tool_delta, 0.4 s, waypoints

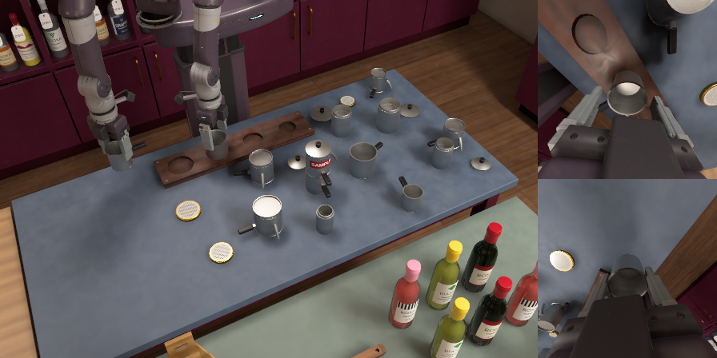R -469 1000 1071, 0 100 -1, -91 0 42, 61. L -214 1065 1192, 0 100 0, -34 0 -94, 88. Base. Camera 1972, -4 73 69, 100 5 0

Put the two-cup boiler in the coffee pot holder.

R475477499500500490490 L543472473500500499500 B499499500
